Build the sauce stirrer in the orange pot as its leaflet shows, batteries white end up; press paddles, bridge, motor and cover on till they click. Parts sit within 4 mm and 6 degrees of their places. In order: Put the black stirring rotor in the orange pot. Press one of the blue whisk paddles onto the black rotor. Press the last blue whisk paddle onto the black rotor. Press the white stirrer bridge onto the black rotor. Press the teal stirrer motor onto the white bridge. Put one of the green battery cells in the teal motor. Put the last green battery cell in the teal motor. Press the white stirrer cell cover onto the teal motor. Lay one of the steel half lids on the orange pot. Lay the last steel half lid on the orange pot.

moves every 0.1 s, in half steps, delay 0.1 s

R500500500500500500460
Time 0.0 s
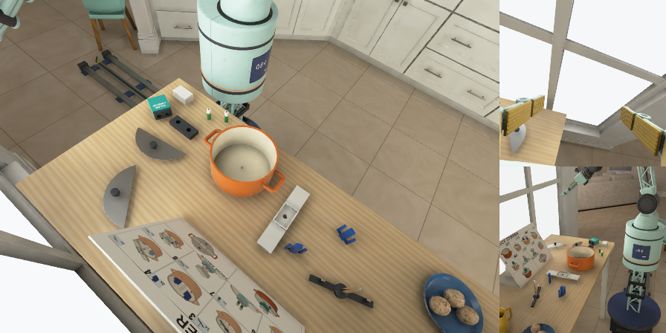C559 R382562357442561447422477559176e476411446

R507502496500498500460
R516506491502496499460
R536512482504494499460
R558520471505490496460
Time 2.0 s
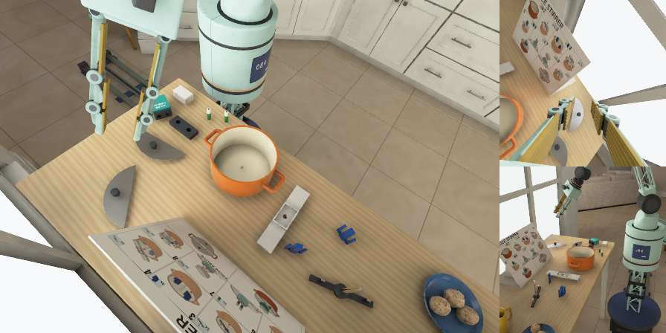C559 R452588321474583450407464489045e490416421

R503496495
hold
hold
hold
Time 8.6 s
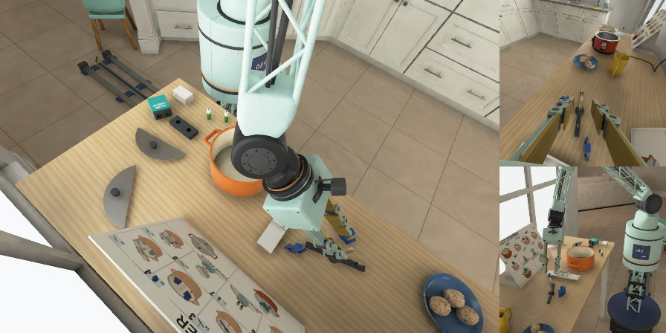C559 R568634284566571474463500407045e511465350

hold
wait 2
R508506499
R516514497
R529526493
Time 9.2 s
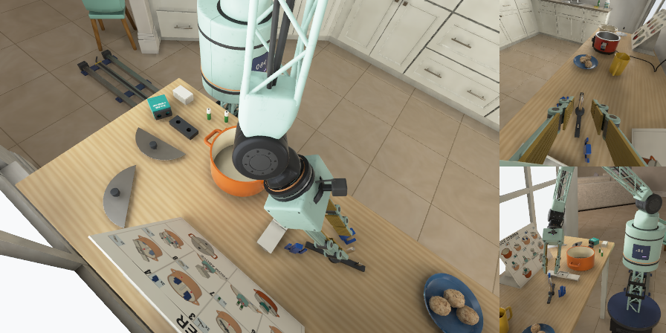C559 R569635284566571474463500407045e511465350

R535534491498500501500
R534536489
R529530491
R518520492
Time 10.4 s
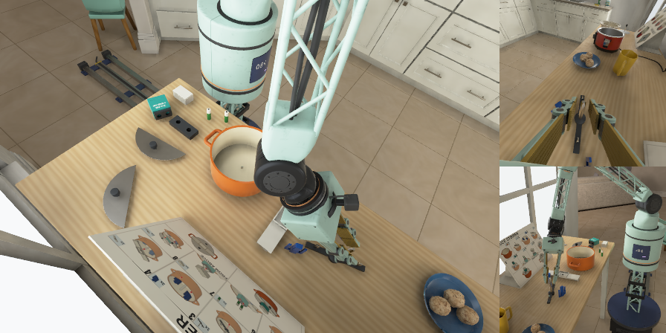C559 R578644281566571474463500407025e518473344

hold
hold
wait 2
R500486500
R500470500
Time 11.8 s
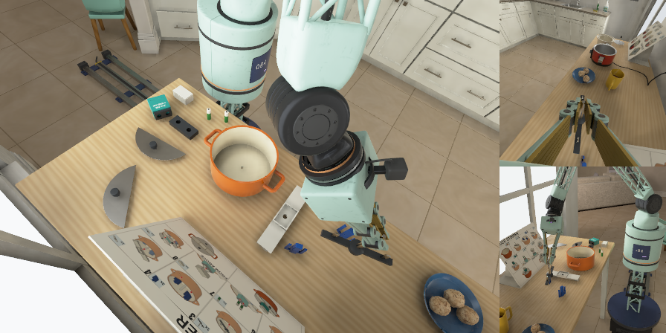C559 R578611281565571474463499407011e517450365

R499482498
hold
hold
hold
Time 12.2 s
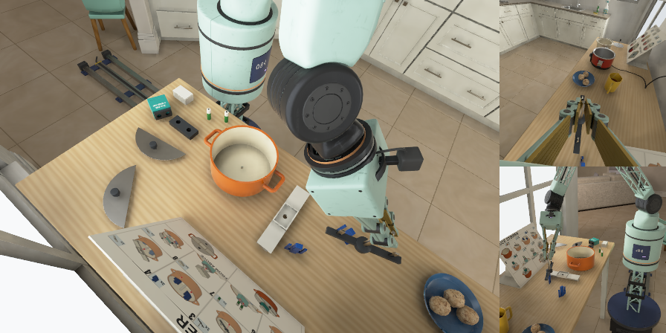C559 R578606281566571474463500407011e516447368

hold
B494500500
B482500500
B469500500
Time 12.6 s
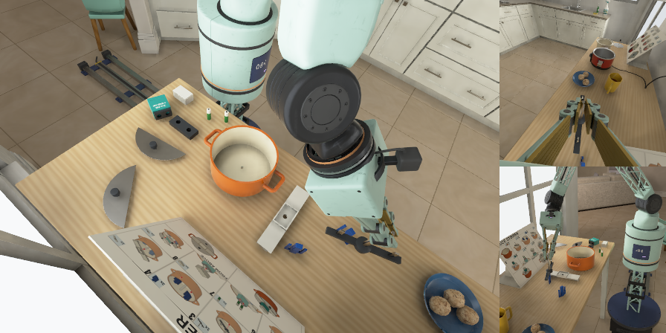C559 R577606281566571474463500407011e516447368

B458499501
B449499501
B442500501
B439500500
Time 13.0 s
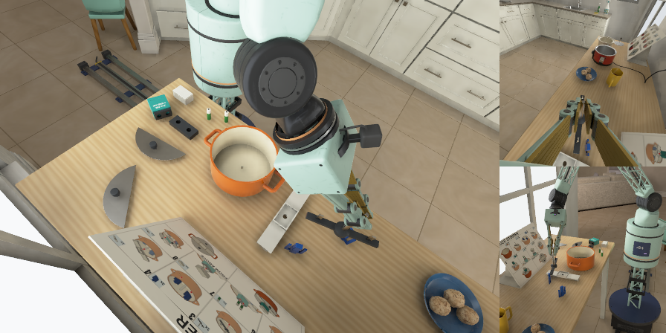C559 R565606291566571474464500407011e503447378

B438500501
B441500501
B446499501
B454499500
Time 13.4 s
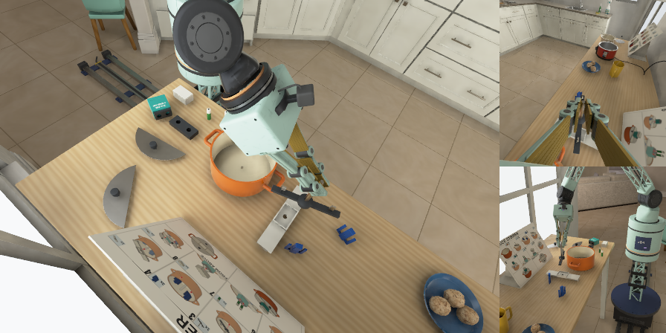C559 R542606309566570474464499407011e478447397

B463500500
B475500500
B488500500
hold
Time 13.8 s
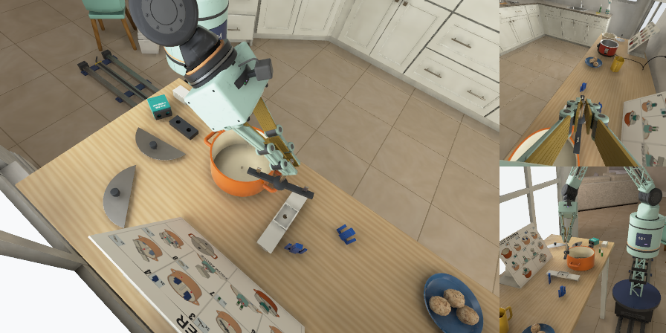C559 R530605318566570474464499407011e469447404

hold
hold
hold
hold
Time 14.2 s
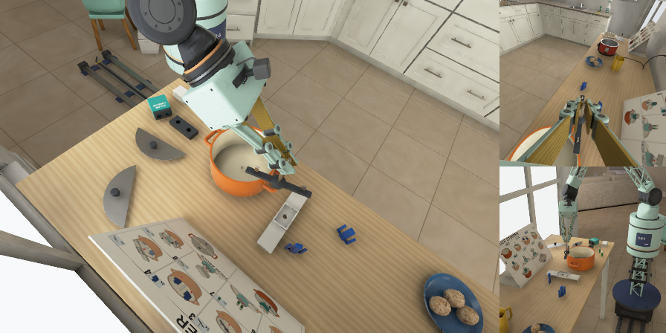C559 R531606318566571474464500407011e469447404

R493500511
R484498522500502500500
R470498544500508500500
R459498562502514499500
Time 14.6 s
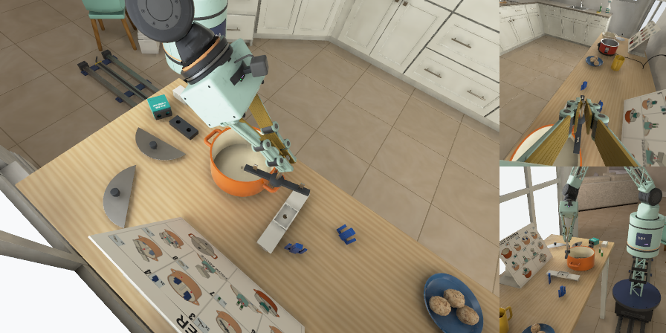C559 R529606320566570473463499407011e468446405

R448500578502522499500
R444504586503524501500
R445512588503524501500
R450518579505520503500
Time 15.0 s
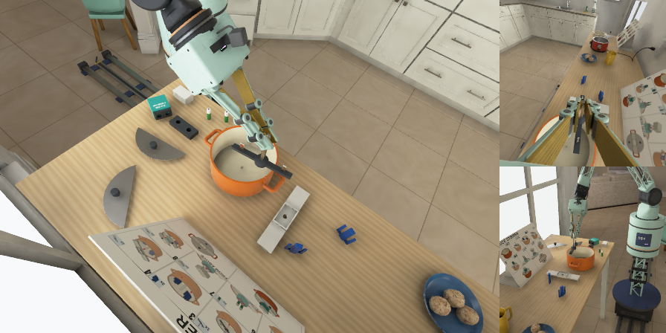C559 R517606337561569461447499415011e463437415

R464532556505514503500
R482542533504508501500
R494540513
R499526504
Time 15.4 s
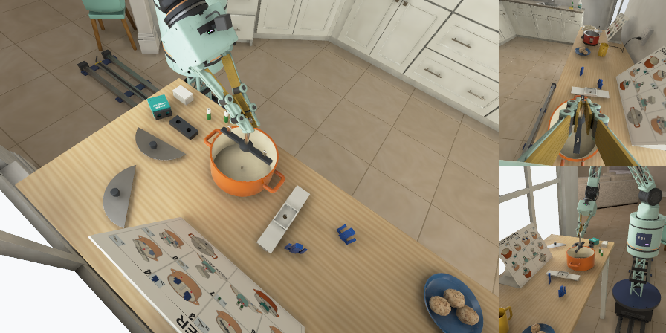C559 R511611347556570456439499421011e462438414

R500510500
R500504500
R500502500
hold
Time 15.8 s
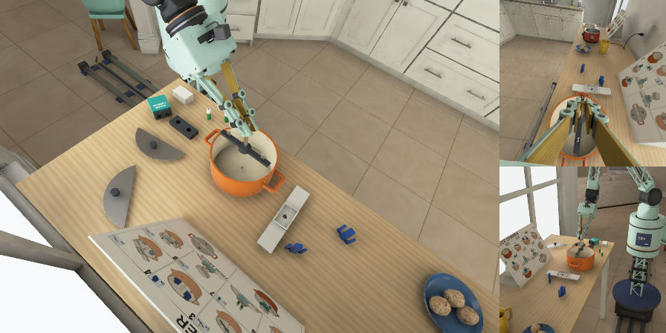C559 R510615348556570457439500421011e462441411

hold
hold
R502512499
R504526499
R505550496500502500500
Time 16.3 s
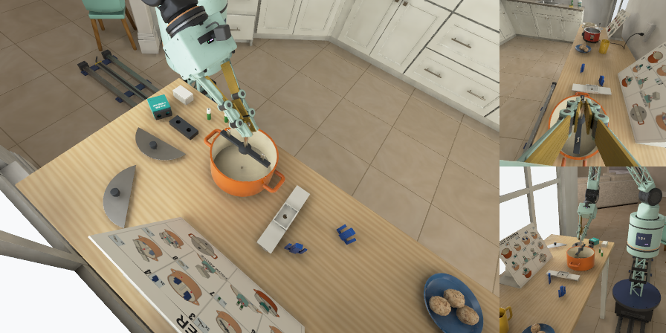C559 R511617348556571457439500421011e462443408

R502566499
R500572500
R498566501
R501554502
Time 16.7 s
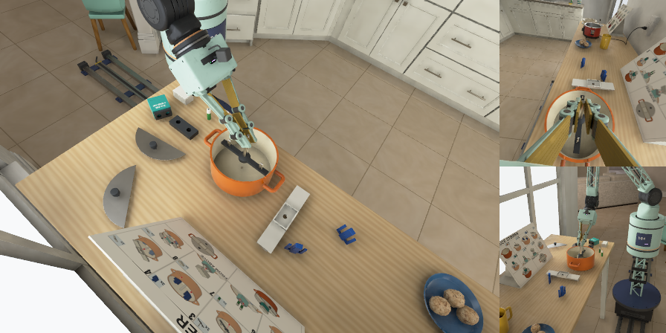C559 R511629347556570456439500421011e463452398

R500542500
R500528500
R498520501
R500516500
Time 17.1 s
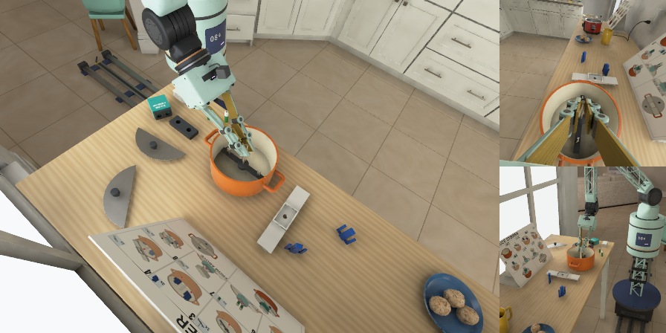C559 R511638347556570456439500421011e463461390

R500514500
R501514502
R501512502
R500506500
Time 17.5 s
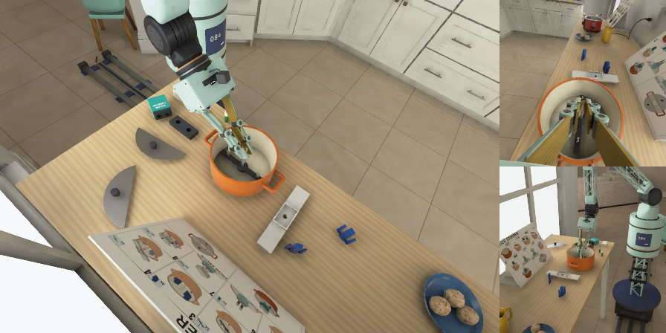C559 R511641347556571457439500421011e464464387

hold
hold
R500500500
R500500500500500500519
hold
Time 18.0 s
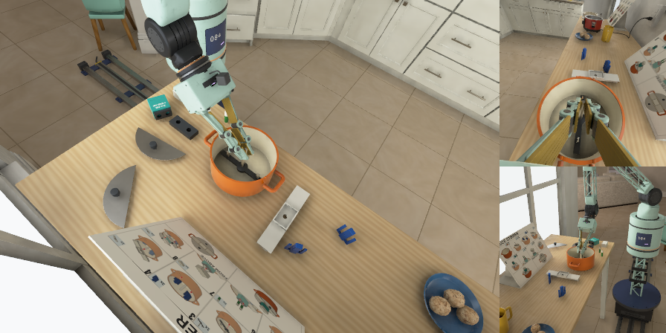C559 R511642347556571457439500421011e464464387

hold
hold
hold
hold
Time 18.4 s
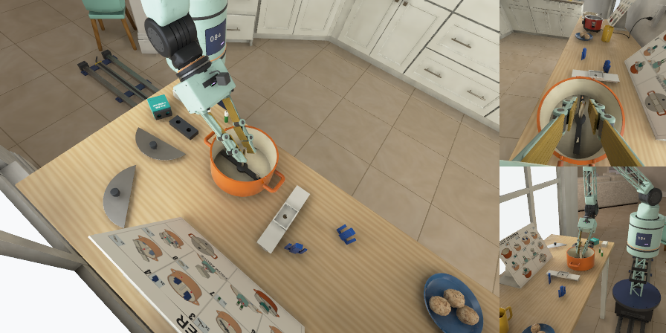C559 R511642347556571457439500421030e464464387

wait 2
R494488506
R487474511
R477452518498498501500
R477442520499496503508
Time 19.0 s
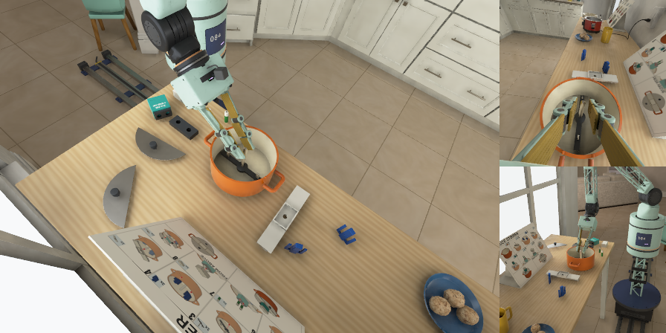C559 R509638349556570456439500421030e463462389

R496440506499490503500
R525448486496480506500
R551466464491464511500
R565476455489452516500
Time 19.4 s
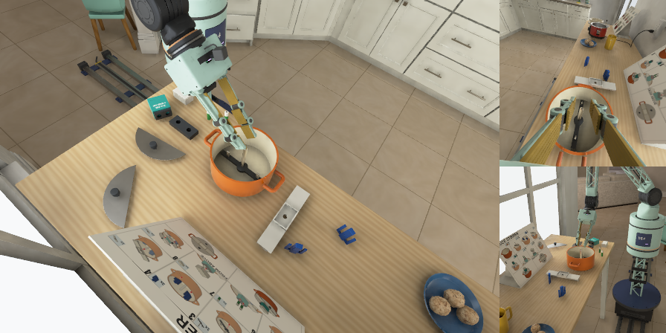C559 R511627349558571460447495415038e461451399

R566486451487444519500
R563490454485442518500
R562494457483440518500
R562496457483440518500
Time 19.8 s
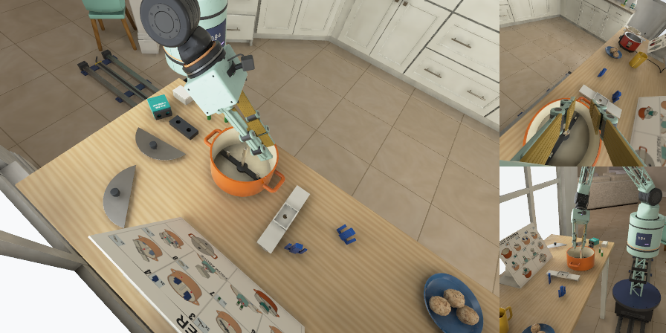C559 R524624339561576477487481403038e468449401

R564496458483442518500
R562498459483442518500
R562498459483442518500
R562498457483442518500
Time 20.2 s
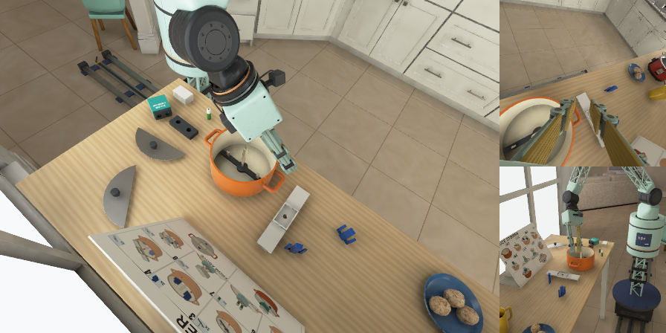C559 R538623330556583494533472410038e478453398

R560500457481442519500
R562502457481442519500
R562502457483444518500
R562504457482444516500
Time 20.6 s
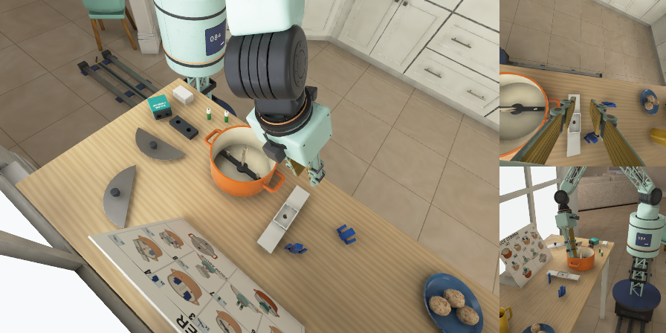C559 R551623321543590506572470437038e490460394

R562504457480444517500
R562504459481442519500
R562506459481442519500
R563508456481442519500
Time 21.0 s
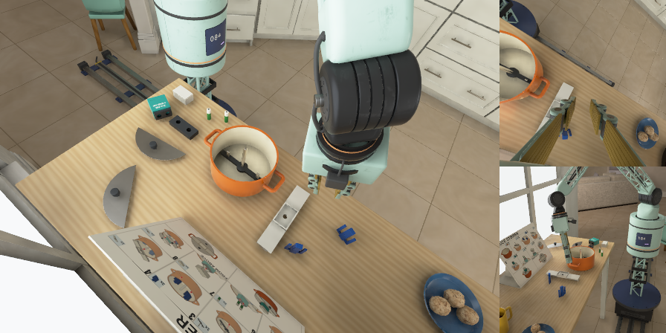C559 R565624310525596511596477483038e508473390

R562510457481442519500
R563512456481442519500
R567522453480444517500
R570532452482448516500
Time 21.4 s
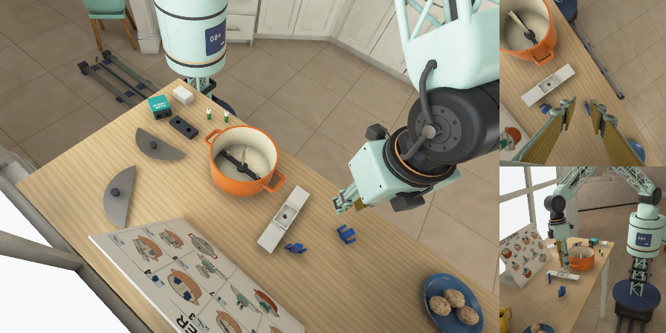C559 R576626302509599507597489522038e520482388

R558548460485462513500
R541558472490476508500
R520550485492488502500
R509532495
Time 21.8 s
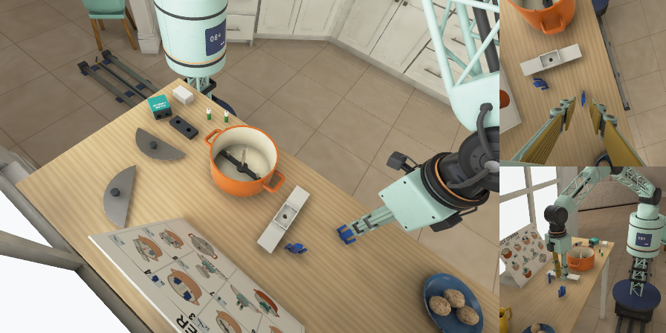C559 R587635294499600502588500547038e533499385

R503514501
R501508502
hold
hold
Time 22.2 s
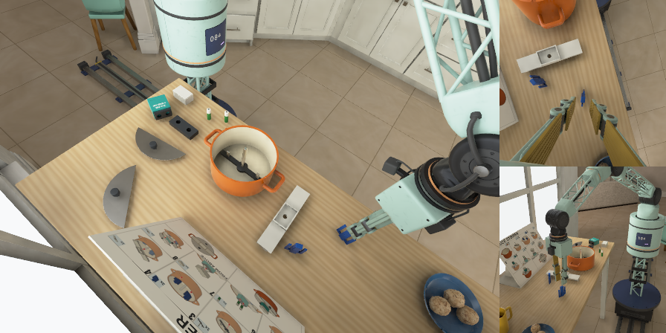C559 R588639294500600500588500547038e534501385

hold
R498510501
R499524503
R499544503
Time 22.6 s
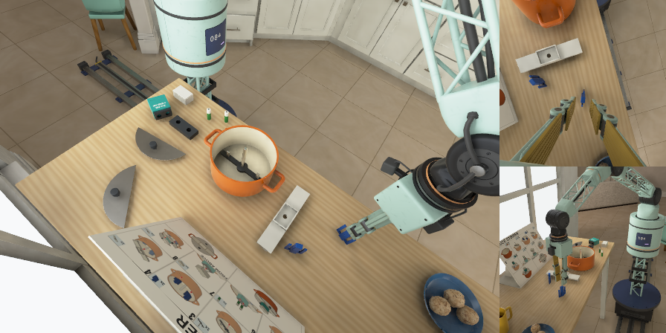C559 R588640294500600500588500547038e534501385

R499556504499500498500
R499556503
R499544503
R500528500
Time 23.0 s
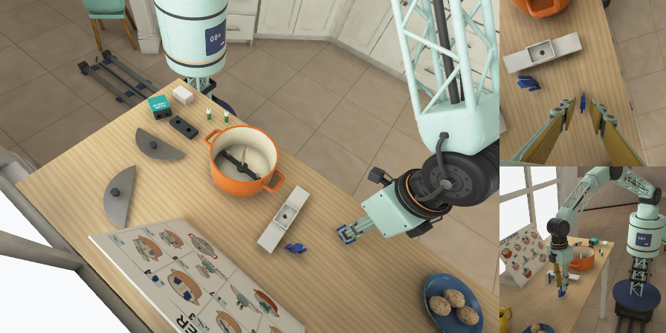C559 R587651295500600500588500547038e535506383

R500518500
R500508500
hold
hold
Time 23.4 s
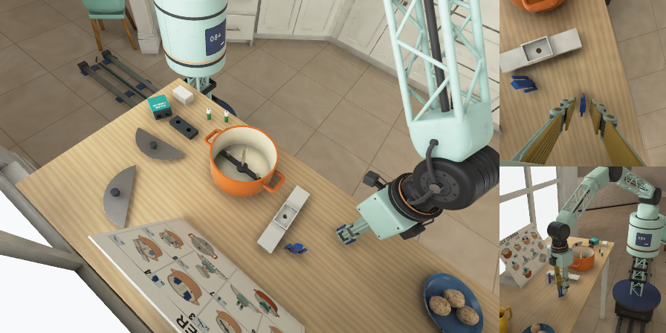C559 R587654295501600500588500547038e536508382

R500498500500500500462
hold
hold
hold
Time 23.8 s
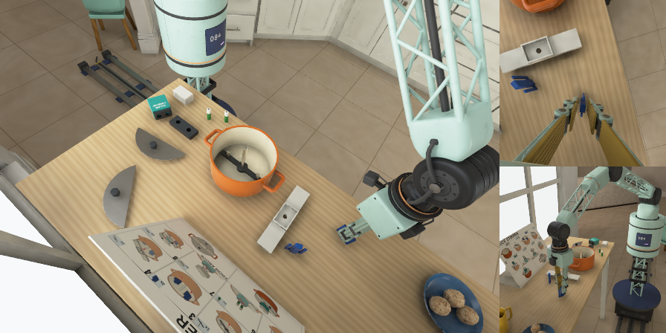C559 R587654295501600500588500547018e536508382

hold
hold
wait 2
R500488500
R500472500
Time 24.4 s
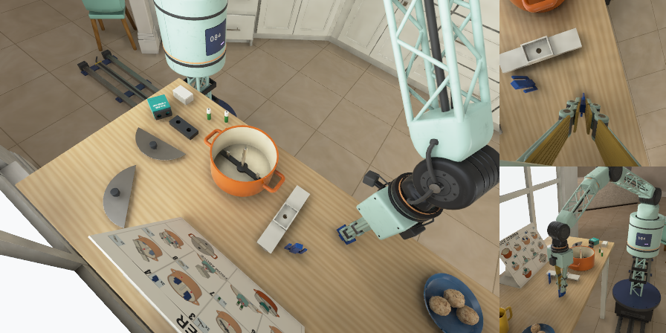C559 R587654295501600500588500547012e536508382

R493446504500498500500
R483432512500496500500
R459424528502492499500
R438430541503488501500
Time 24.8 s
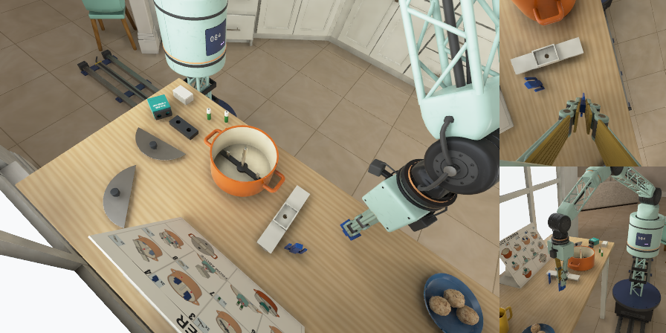C559 R585642297501600499587500549012e534500385

R423442553503484501500
R418452557503484503500
R416458557505484503500
R414462558506484504500
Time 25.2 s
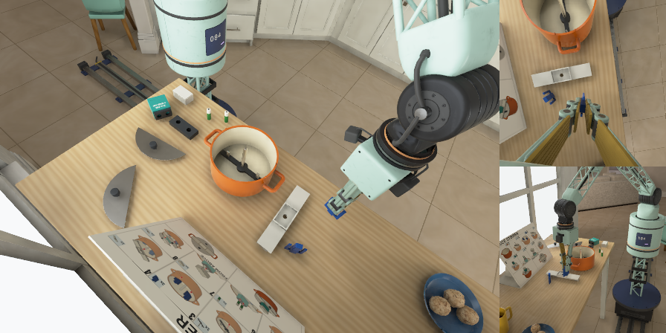C559 R567630309502600498580500559012e521474395

R412468558506482504500
R412470560503482503500
R411474561503482503500
R409476562505484503500
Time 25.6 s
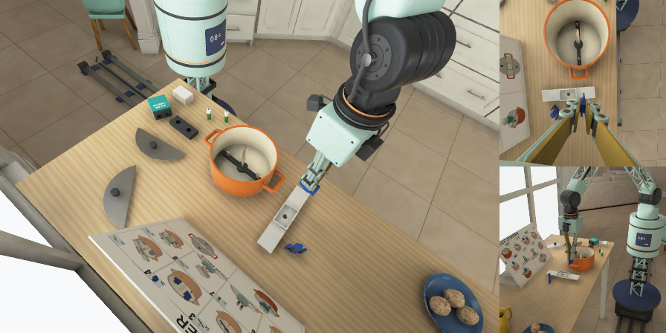C559 R550624320502600497573500568012e512462401

R411482561506484504500
R411488561506484504500
R421504555503486503500
R435524545503490503500
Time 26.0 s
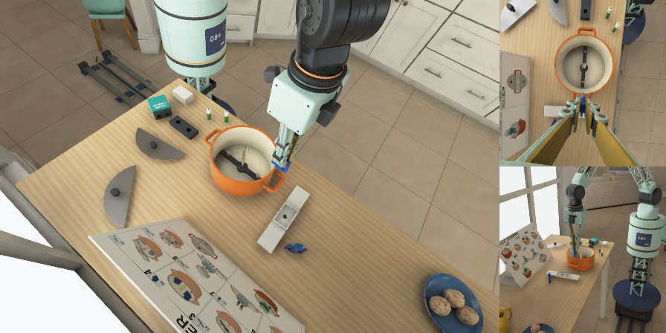C559 R532620333502600498565500576012e501450408

R459554528503494503500
R479574513
R492580502
R500566500
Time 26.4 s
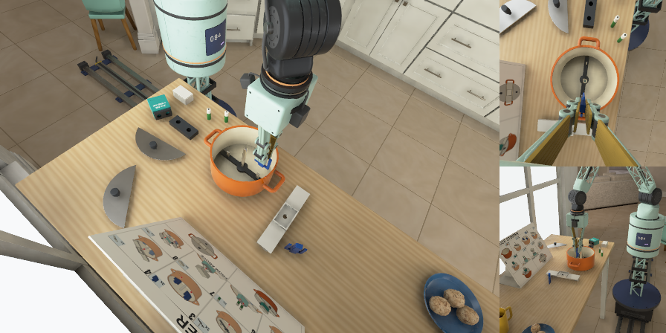C559 R524632338501600500562499579012e498451405

R500544500
R500526500
R501510502
R501504502
